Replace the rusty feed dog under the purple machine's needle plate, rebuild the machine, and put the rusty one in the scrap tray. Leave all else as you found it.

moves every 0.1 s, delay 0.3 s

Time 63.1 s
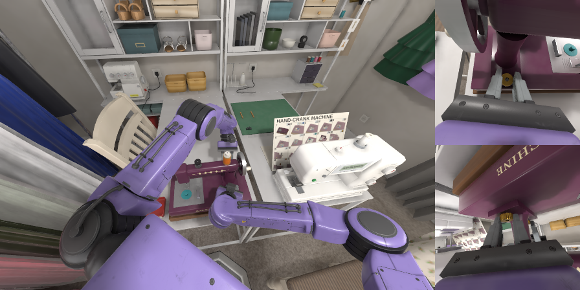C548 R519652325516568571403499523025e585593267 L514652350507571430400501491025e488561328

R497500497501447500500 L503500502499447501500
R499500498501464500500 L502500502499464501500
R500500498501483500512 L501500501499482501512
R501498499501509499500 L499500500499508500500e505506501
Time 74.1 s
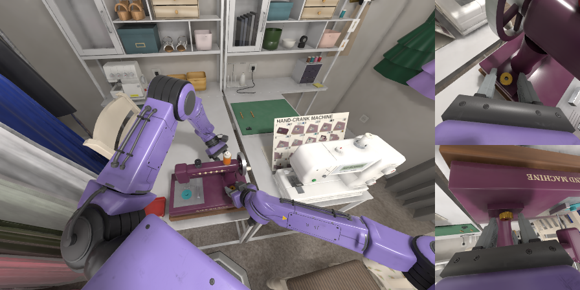C548 R517650325473570566408500462045e607590252 L515651351547570447424501435045e475545329

R504502499502572499500e410490537 L496502499500571501500
R504502499501564499492e420494524 L496503500500563501492
R503502499501545499500 L498502500500544500500
R501500498500521500460 L500501500500520500463
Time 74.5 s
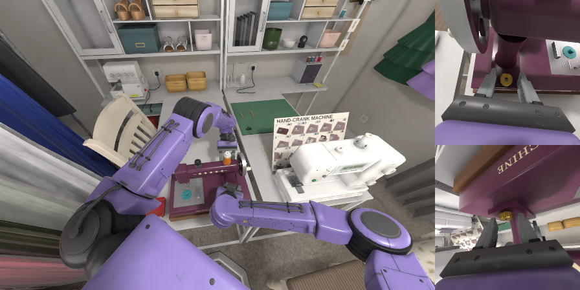C548 R519651324528569567408500539045e586592266 L514651350495571430400500508045e486560329

R498500498500492500463 L502500499500492500500
R496499498500469500500 L502500499500469500500
R495498498500452500500e558506485 L503500499500452500500
R494498498500442500500e573510475 L503500500500442500500e469474514
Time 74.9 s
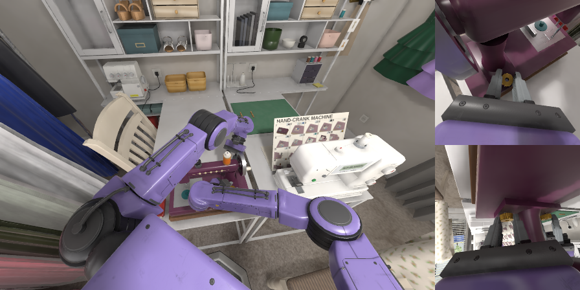C548 R520651324556568546437500577025e565591273 L513651350463571440415500552025e495567325

R494497498500436500500e580512463 L503500500500436500500
R494497498499433500500e580508454 L502501501500433500500
R495496499499433500500e571500452 L502501502499433500500
R496497499500436499500e556488459 L502501502499436500500
